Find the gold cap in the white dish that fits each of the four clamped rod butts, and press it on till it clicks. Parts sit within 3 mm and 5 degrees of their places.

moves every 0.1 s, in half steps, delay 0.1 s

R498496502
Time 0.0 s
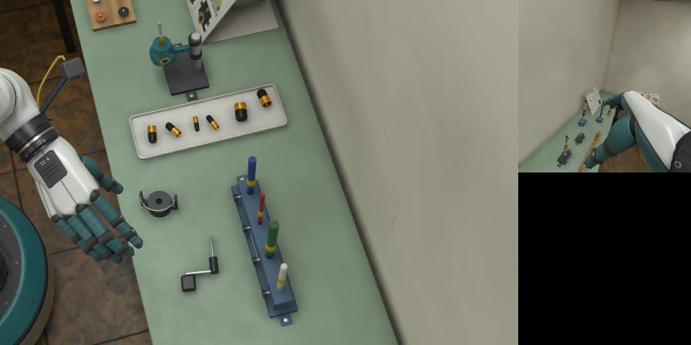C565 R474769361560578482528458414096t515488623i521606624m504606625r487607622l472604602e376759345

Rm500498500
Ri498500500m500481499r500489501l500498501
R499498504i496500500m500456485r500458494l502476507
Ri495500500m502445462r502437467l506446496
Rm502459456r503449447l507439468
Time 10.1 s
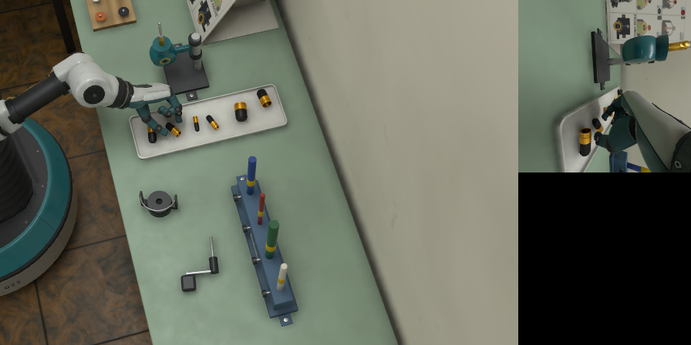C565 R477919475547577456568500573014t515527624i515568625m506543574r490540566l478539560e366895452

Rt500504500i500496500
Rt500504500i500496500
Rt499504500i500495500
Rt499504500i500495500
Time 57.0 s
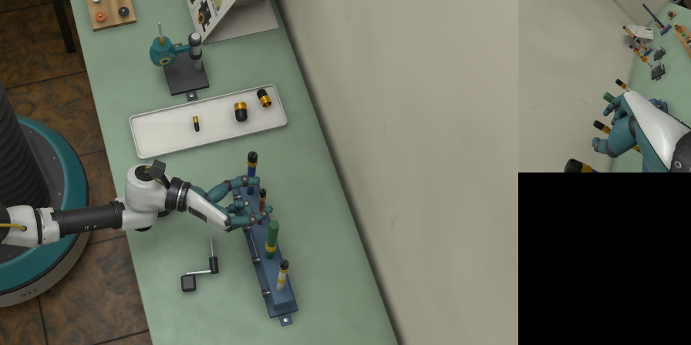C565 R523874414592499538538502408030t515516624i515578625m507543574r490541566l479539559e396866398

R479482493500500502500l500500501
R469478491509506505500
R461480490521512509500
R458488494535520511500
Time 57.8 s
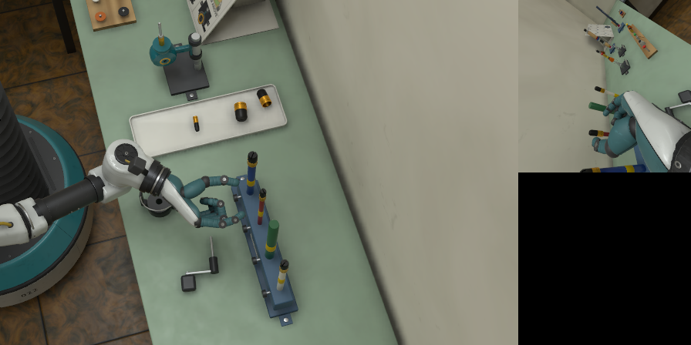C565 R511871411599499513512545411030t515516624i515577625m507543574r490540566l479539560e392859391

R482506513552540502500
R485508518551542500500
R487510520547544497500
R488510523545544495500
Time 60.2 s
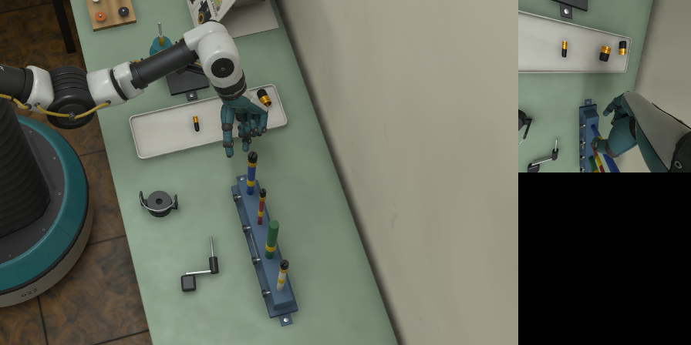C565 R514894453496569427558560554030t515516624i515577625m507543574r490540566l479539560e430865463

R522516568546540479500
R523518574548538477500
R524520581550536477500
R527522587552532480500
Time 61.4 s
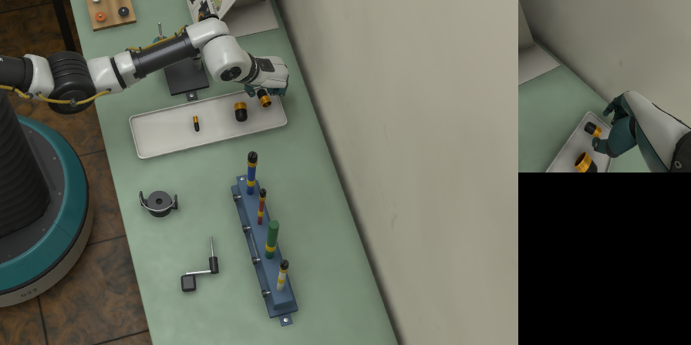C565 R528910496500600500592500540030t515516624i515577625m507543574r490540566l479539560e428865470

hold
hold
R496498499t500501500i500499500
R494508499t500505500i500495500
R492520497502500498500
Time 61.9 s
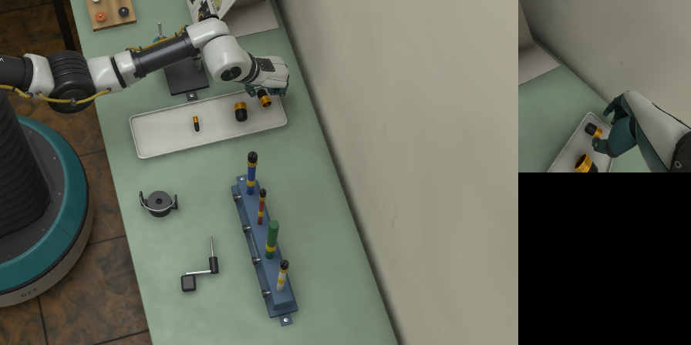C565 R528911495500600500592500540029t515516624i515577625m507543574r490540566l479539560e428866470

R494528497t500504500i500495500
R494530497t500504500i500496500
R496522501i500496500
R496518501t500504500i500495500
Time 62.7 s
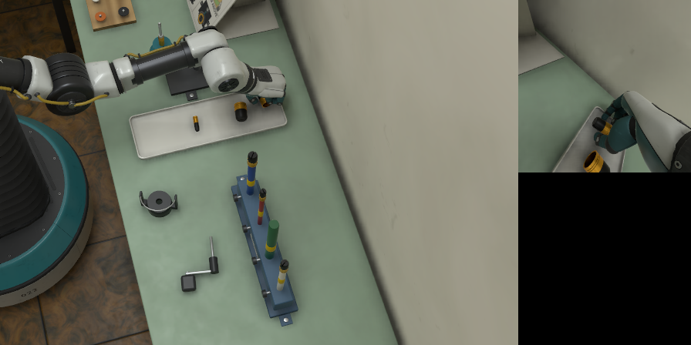C565 R528919495501600501592499540013t515526624i515565625m507543574r490540566l479539560e427867470

Rt499504500i500495500
R498492502t500501500i500498500
R496480499t501505499i501494498m500500499r500500499l500500499
R497464495498500502500t502510497i502489496m500500497r500500497l501500497
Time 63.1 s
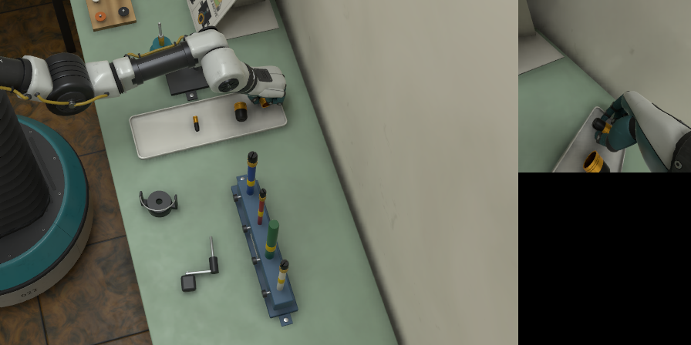C565 R528919495501600501592499540011t515527625i515563626m507543574r490540566l479539560e427867470

R494442489495500505500t501513496i502488496
R492420485491496507500m500500497r500500497l501501497
R489398476480490509500t501514496i502488496m500500497r500500497l501501497
R487384468468486509500m500500497
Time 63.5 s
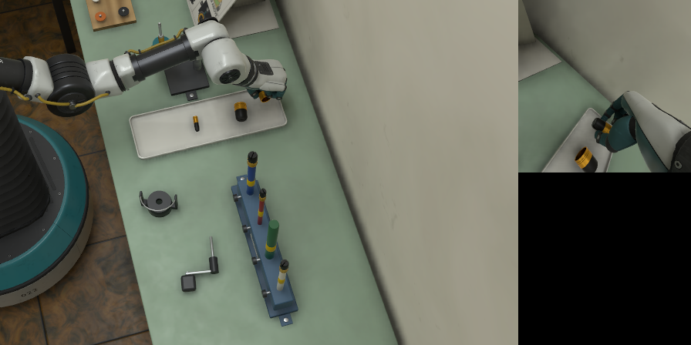C565 R527906492497600496591504541009t515529624i516561625m507543571r490540563l479539556e429865469

R483382463460480512500t501513497m500500497r500500497l500500498
R480386460455474513500
R478394456449466514500m500500497r500501497l500500498
R477406454447462514500
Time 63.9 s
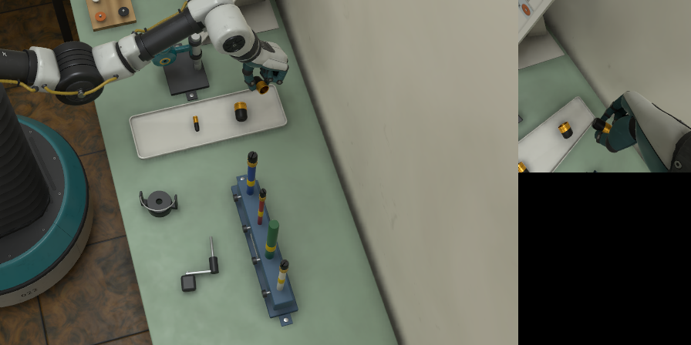C565 R524883483493594467583524551009t515529624i516561625m507543567r490540559l479540554e435855473

R478420456447460516500m500500497r500501498l500501498
R478432456447456516500
R478442458449454514500
R478452458451454515500m500501499r500501499l500501499
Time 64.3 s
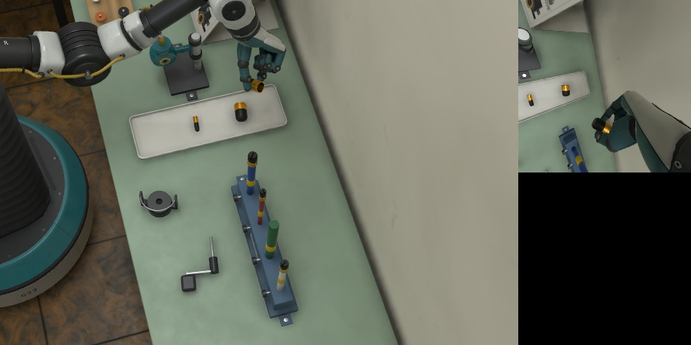C565 R520867472499575433562552558009t515529624i516561625m507544564r490541557l478541552e437848477

R480458457451452515500
R480466457453452515500
R480470457455452515500r499502499
R482474457455452515500
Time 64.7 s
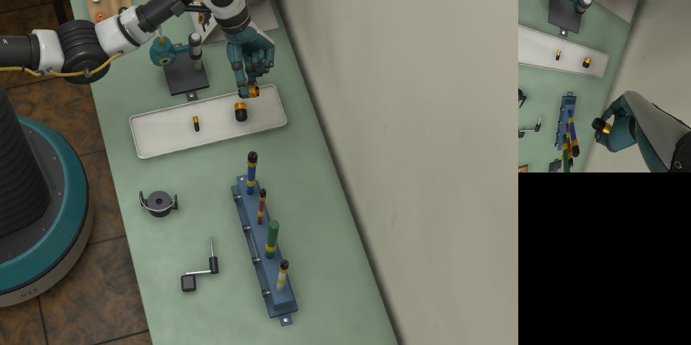C565 R517858462520549415536577553009t515529624i516561625m507544563r490542556l478542551e435852477

R483480455455452513500
R485484453455450513500
R485486451455450513500
R486488449455450515500
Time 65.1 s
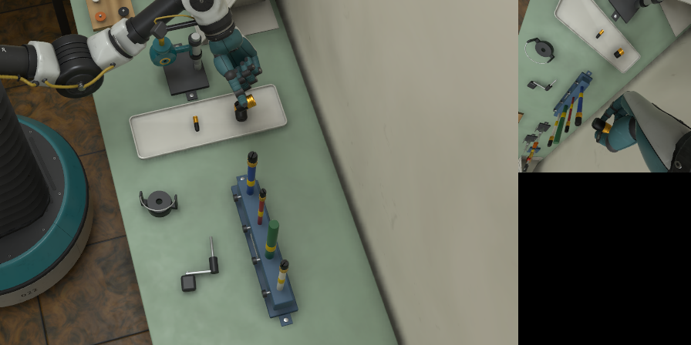C565 R515854453547526415511593534009t515529624i516561625m507544563r490543556l478542551e431862472

R488490450455452513500
R489492450454452511500
R492496448454452511500
R494498446454454511500
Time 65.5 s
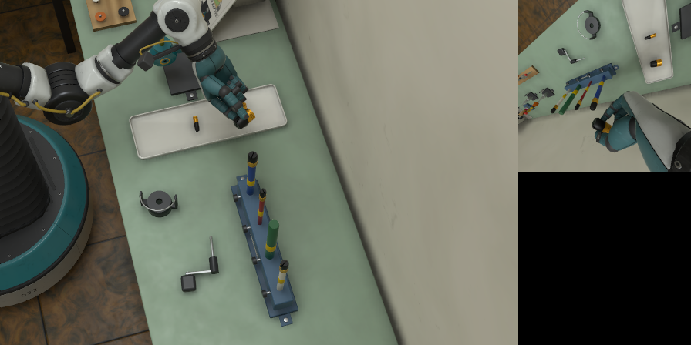C565 R514852442573506432495600503009t515529624i516561625m507544563r490543556l478542551e423873460

R496500447452454511500
R498502445450454509500t502513496
R501502443448456506500
R501504441448458506500
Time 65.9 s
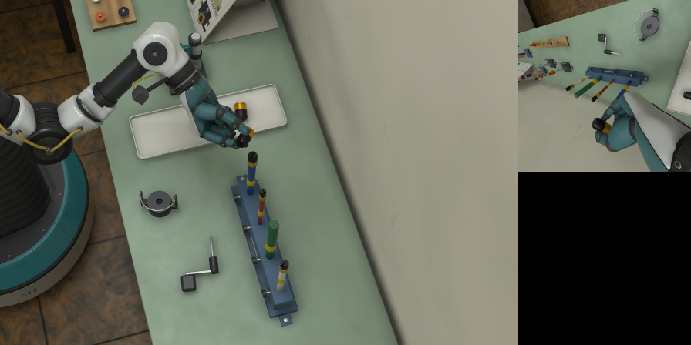C565 R515853432591493460493594467009t516529624i516561625m507544563r490543556l478542551e414879439

R505504442446458506500
R507504442445460504500
R511506441443462501500
R513508441443464499500
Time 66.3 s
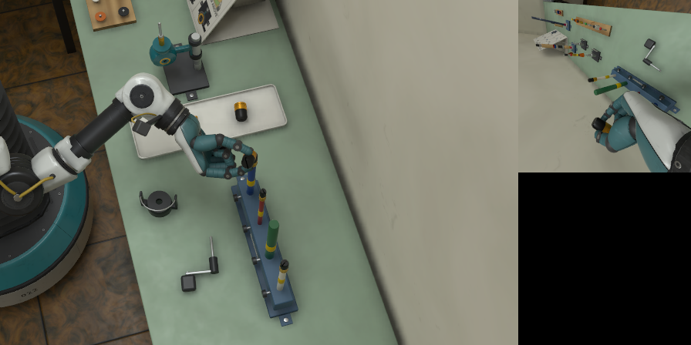C565 R517854421599487492505574433009t516529624i516562625m507544563r490543556l478542551e403871409

R517508440441466499500
R521508441442468497500
R525508441440472497500
R529510442438474495500
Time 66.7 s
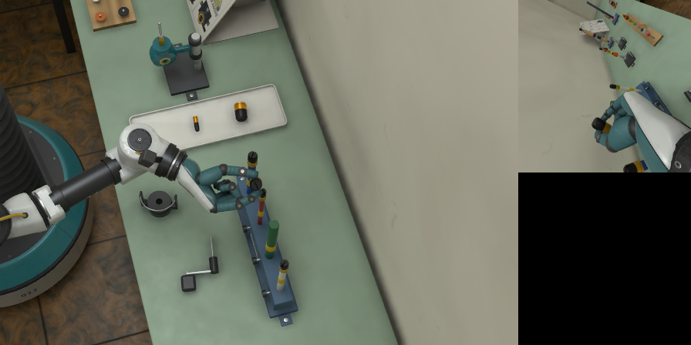C565 R521857409597489521524540412009t516529624i516562625m507544563r490543556l478542551e399850388

R531510446444478493500
R525514453454484495500
R519512467470492495500
R511514479482496497500
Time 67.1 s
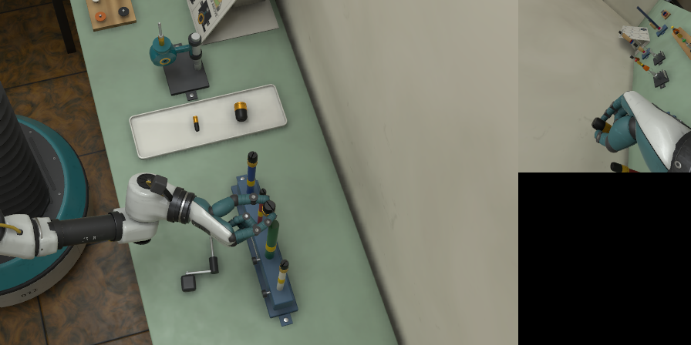C565 R527860399593496538538505407009t516529624i516562625m507544563r490543556l478542551e400847387

R505510493
R500504500
R498498502
hold
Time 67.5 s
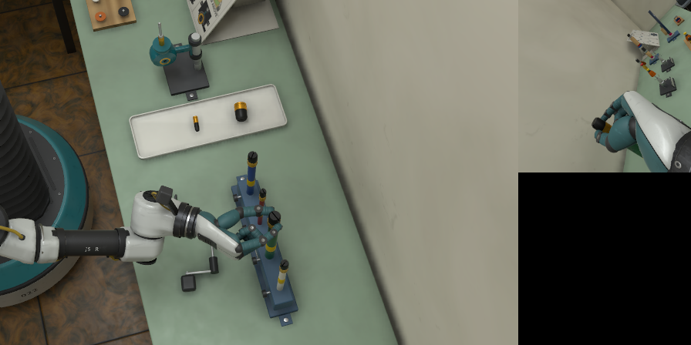C565 R529863397592497539539500408009t516529624i516562625m507544563r490543556l478542551e400850389

hold
hold
R497498504t502521494i503480493r500500501l500500501
R499502504496500499500t503531488i505471487
R500504502t504532487i506470486
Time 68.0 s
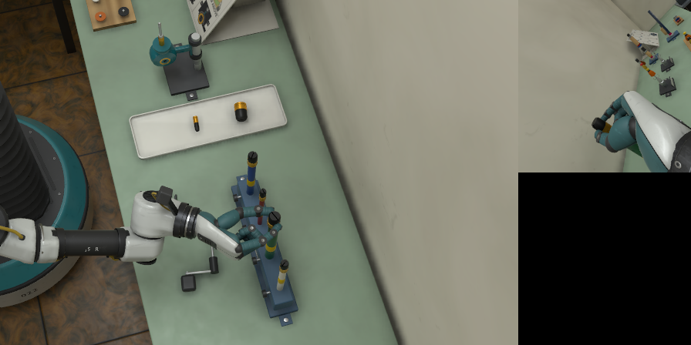C565 R529863397592498539539499408008t516530624i516562625m507544563r490543557l478542551e400851389

R498506502i506469485r500500499l501500500
R498506502
R498506502
R498506502
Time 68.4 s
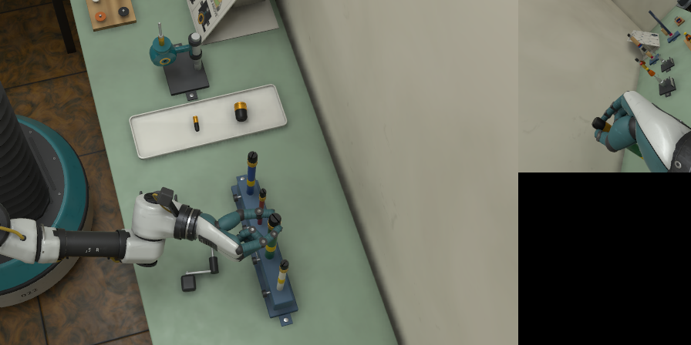C565 R529866397592498539539498408008t516530624i515561625m507544563r490543556l478542551e400853390

R498506502
R498506502
R498506502
R496508501
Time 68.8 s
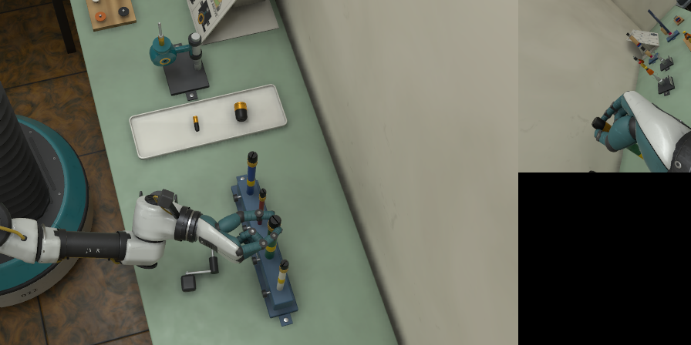C565 R529868397592498539539498408008t517530624i515561625m507544563r490543556l478542551e400854392

R496508501
R498508502
R498512502
R498514502t500531487
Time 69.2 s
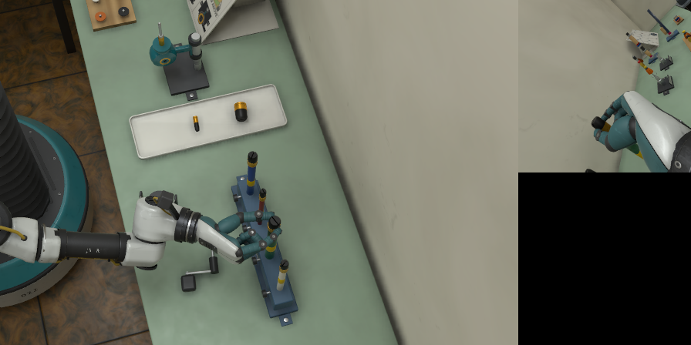C565 R529869397592497539539498408008t519530624i516562625m507544563r490543556l478542551e401856393

R498518502
R498520502
R500498502500500500500
R500496502500500502500
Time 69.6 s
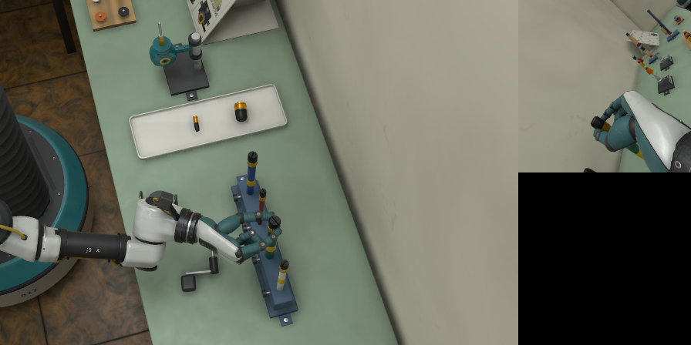C565 R529869397592496539539497408008t518530624i516562625m507544563r490543556l478542551e401856393

hold
hold
R498500502500500502500
hold
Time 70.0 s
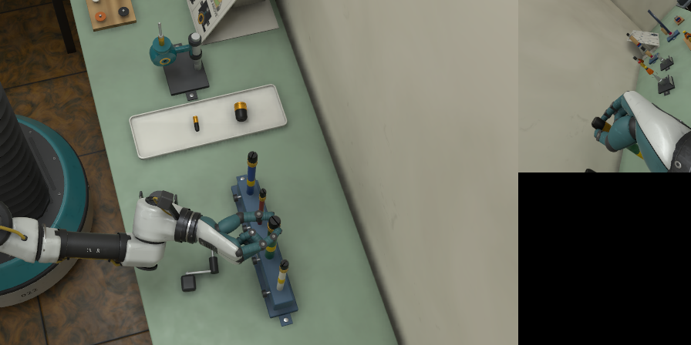C565 R529869397592497539539498408008t517530624i516561625m507544563r490543556l478542551e400856393

Rt503531487
R498496502500500502500
R498492502
R498492502
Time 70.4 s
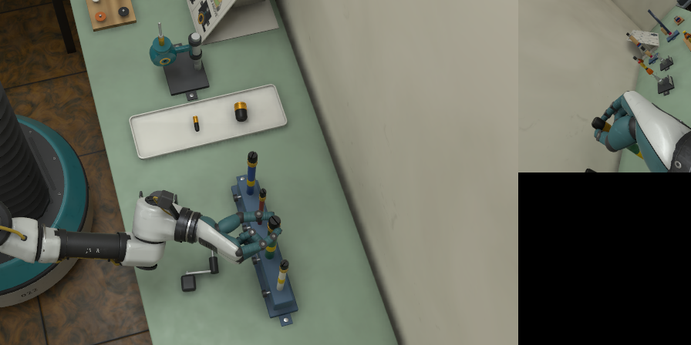C565 R529868397592498539539498408008t517530624i516561625m507544563r490543556l478542551e400855392

R498492502
hold
hold
Rt502518494i503482493
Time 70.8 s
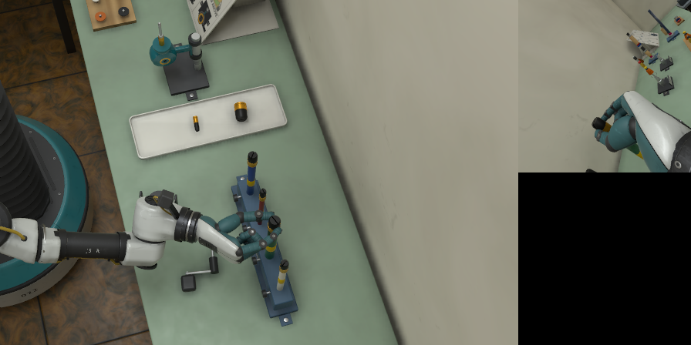C565 R529868397592498539539498408008t516530624i515561625m507544563r490543556l478542551e400855392

Rt500502500i500498500
Rt500498500i500502500
Rt501497500i500504500
Rt501493500i500509500m500500502r500499502l500499501
Rt500485500i500516500l501498503
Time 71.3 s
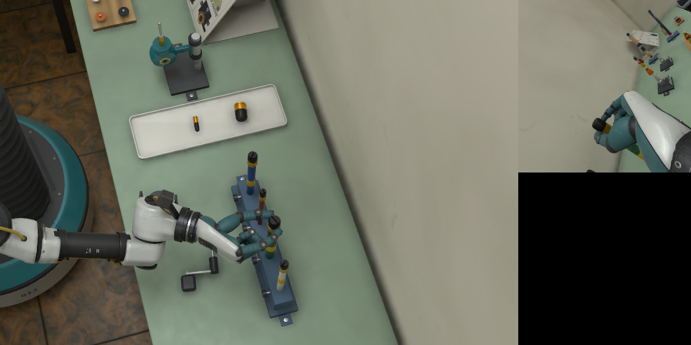C565 R529868397592498539539498408015t516525624i515566625m507544564r490543556l478541551e400854392

Rt499489500i500512500m500498507r500498506l501498506
Rt499494500m499499508r500499504
hold
Rm500501504r500500502l500500502
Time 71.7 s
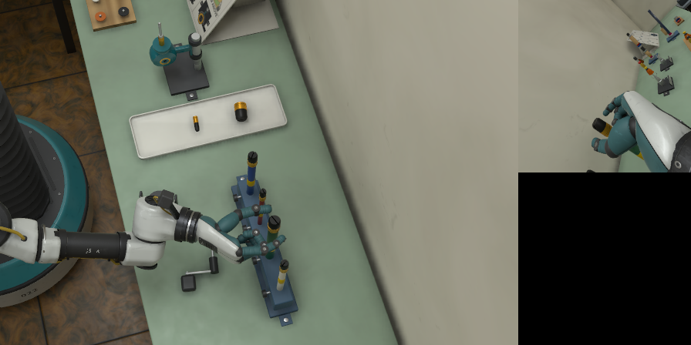C565 R529868397592498539539498408031t515515625i515578625m506543572r490541562l479539557e400855392

Rt500501500r500500502l500500502
Rr500500502
R496494501m500500501r500500502
Rr500500502l500500501
R492488501
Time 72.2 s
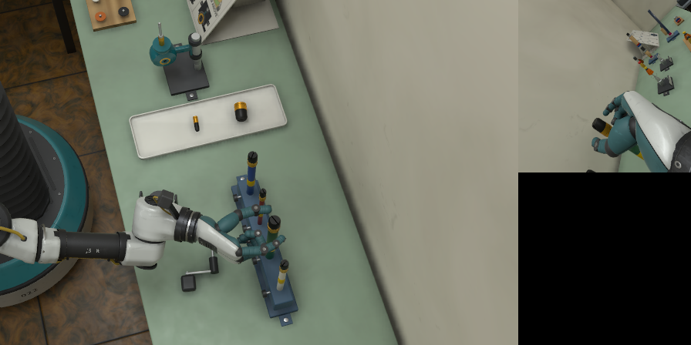C565 R529868397592498539539498408030t515516625i515578625m507544574r490541565l478539559e400854391

R484480498r500499501
R483462493498500502500
R489438490493502503500
R510424487487502504500
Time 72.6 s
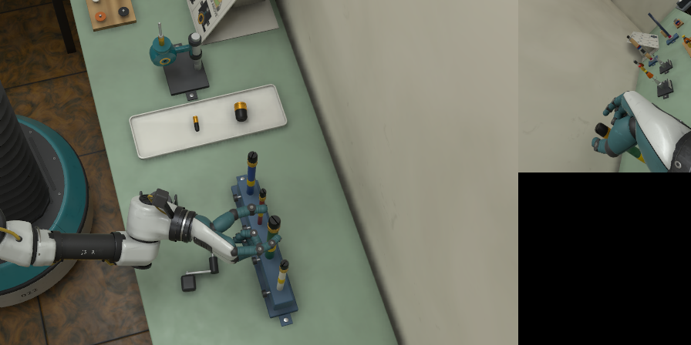C565 R526861395592500538538497408030t515516625i515578625m507544574r490540566l478539560e400843385

R540420476481504503500
R555424460481504503500
R550438449488502500500
R534452449
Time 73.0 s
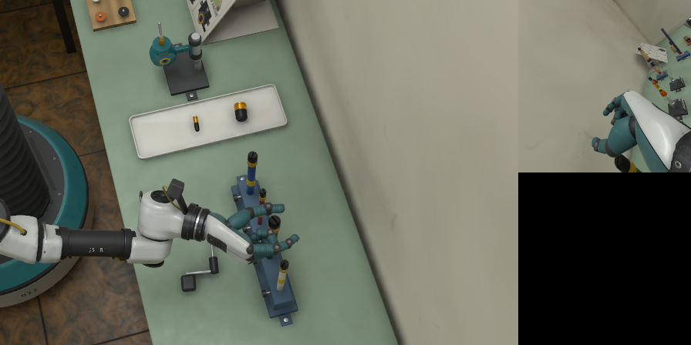C565 R536847387593506536537487408030t515516625i515578625m507544574r490540566l478539560e405840387

R515468458500502498500
R502478474
R496486489500500498500
hold
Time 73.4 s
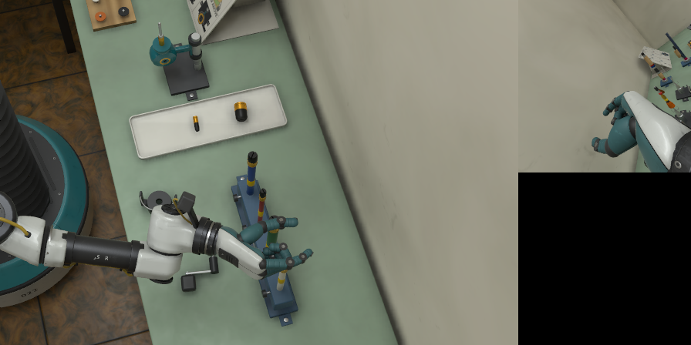C565 R539843381593505536536487408030t515516625i515578625m507544574r490540566l478539560e407838388

hold
hold
R495494503
hold
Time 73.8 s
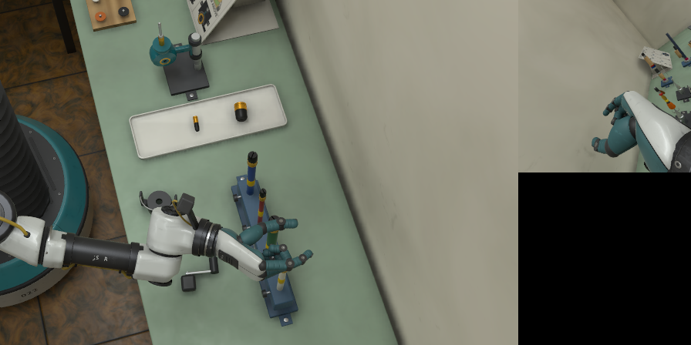C565 R539843380593505536536486408030t515516625i515578625m507544574r490540566l478539560e407838388

hold
hold
hold
hold
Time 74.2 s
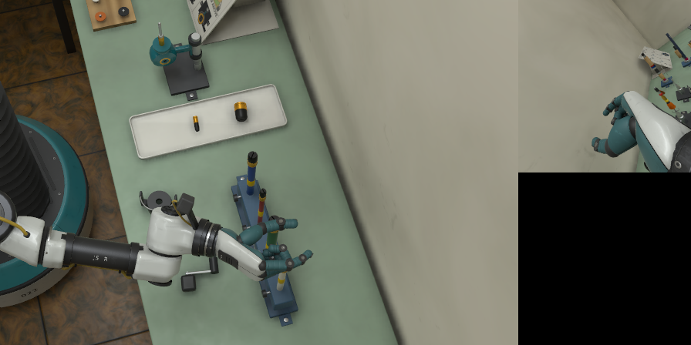C565 R539843380593505536536486408030t515516625i515578625m507544574r490540566l478539560e407838388

done
